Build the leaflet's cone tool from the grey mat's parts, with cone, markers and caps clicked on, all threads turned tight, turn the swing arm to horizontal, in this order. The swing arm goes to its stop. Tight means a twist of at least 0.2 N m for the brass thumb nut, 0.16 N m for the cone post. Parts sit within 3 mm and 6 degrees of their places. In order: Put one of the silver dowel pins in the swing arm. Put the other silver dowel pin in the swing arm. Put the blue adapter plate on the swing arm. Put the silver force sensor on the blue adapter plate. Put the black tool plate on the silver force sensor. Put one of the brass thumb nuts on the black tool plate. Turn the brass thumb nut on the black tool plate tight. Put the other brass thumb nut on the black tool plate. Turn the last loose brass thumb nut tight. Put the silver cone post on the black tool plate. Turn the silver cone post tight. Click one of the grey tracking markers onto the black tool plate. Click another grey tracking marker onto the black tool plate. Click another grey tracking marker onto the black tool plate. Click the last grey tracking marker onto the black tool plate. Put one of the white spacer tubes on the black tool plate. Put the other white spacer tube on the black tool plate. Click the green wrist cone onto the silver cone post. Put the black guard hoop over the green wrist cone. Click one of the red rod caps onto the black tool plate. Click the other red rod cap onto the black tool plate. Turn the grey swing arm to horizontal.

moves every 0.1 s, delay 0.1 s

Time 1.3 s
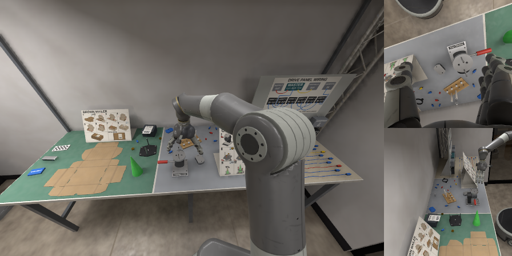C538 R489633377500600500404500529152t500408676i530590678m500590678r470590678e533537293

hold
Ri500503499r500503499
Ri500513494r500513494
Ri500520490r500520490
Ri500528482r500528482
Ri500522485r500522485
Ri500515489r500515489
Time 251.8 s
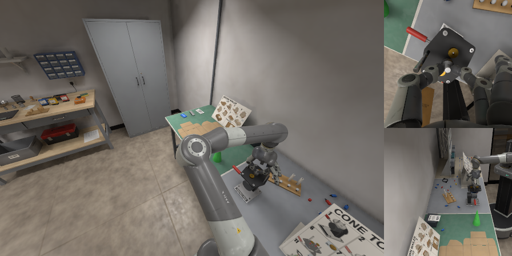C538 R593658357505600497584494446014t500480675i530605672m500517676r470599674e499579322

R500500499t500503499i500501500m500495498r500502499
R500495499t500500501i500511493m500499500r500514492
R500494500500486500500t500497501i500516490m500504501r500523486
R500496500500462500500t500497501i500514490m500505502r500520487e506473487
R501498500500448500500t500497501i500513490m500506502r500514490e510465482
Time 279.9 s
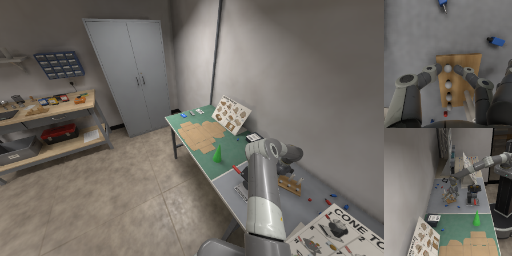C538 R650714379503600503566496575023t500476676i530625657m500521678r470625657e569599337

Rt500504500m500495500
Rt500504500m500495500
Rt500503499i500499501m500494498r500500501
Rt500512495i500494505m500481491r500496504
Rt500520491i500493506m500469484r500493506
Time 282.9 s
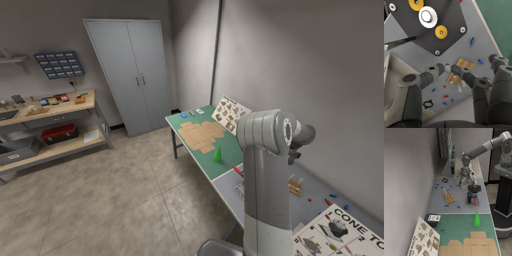C538 R617658360502600505524494597012t500480675i530595676m500516677r470595676e541548310

R484503490499497500500
R490506495499498500500
R496504498
R499501499499500501500
R500500500
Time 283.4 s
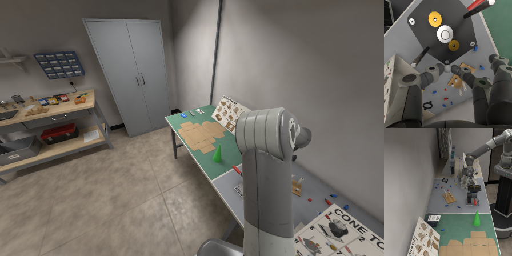C538 R611659356501600505520495598012t500480675i530595676m500516677r470595676e537543304

hold
R500502500
R500506499
R501508499
R500507500e498505505
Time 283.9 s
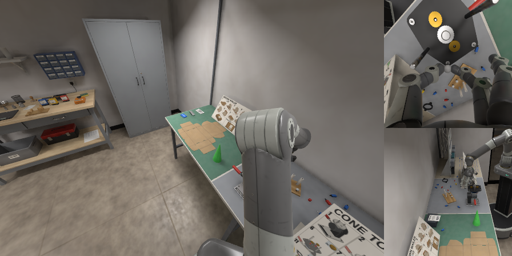C538 R611660355501600504520496598012t500480675i530595676m500516677r470595676e538544305

R500506501
R499505500
R500503500
R500503500
R500505500
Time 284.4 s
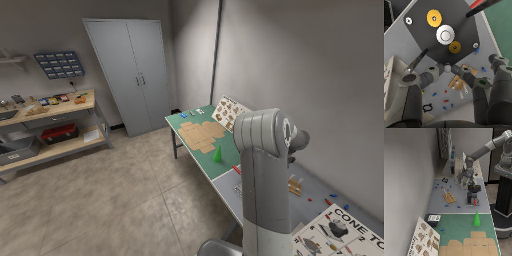C538 R611663356501600504520496598012t500480675i530595676m500516677r470595676e537545306

R500506500
R500507500
R500509500
R500510501
R500510501
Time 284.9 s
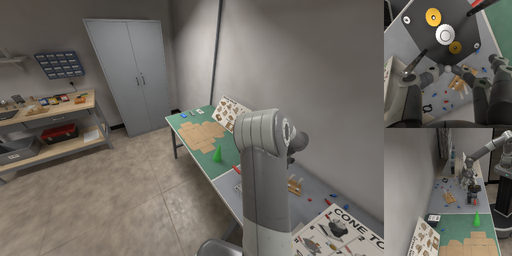C538 R611664356501600505520495598012t500481675i530595676m500516677r470595676e538546308

hold
R500510501
R500508500
R500503500
R500500501
R500498500
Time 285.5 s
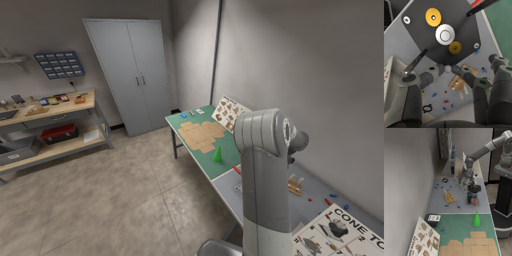C538 R611664356501600504520496598012t500481674i530595676m500516677r470595676e538546307

R500496500
R500496500
R500496500
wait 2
R500498500
R500500500t500517493i500499500m500474488
Rt500506498m500491497
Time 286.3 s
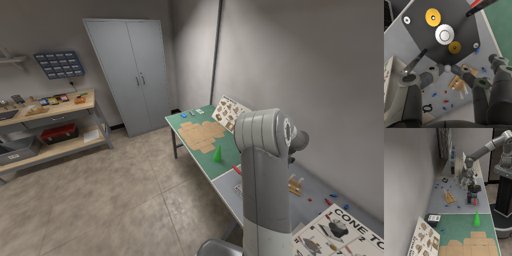C538 R611664356501600504520496598012t500480675i530595676m500516677r470595676e538545307

Rt500499500i500501500m500501500
Rt500498500i500501500m500502500
Rt500497500m500503500
Rt500497500
hold
Ri500503498m500503500r500504498
Ri500516491m500503500r500515492
Ri500517490m500503500r500520489
Rt500498500i500516490m500503500r500519488
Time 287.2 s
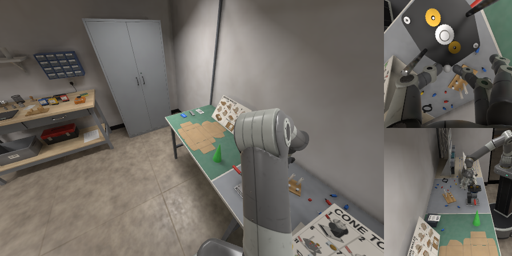C538 R611663356501600504520496598022t500476675i530600674m500521678r470600674e538545307

R506496499500499500500i500514490r500514490
R513494499500498500500i500511492m500502500r500506495
R521500500500496500500i500509493r500509492
R527510501500495500500r500505495
R531521505500494500500e523518521
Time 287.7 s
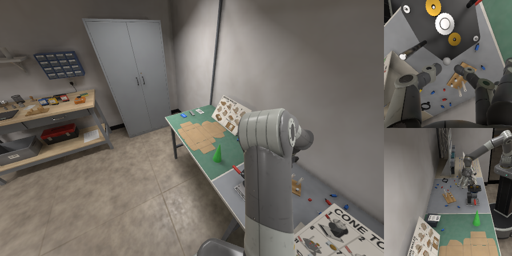C538 R616662356501600504517496599027t500474676i530622659m500524678r470621660e542546308

R533531508500493500500e527525525
R534536512500493500500i500501499r500501499e531529525
R536538514501492500500e534531523
R538537516501492499500
R539535517501492499500
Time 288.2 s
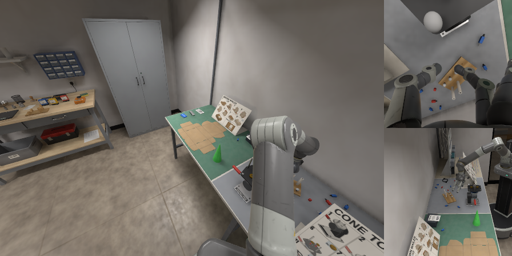C538 R635679361499600503503497600028t500474676i530624657m500524678r470624657e558561321

R538534517501492499500
R537532516502492499500
R531530514502493499500
R525527511501495499500
R516524508501497499500
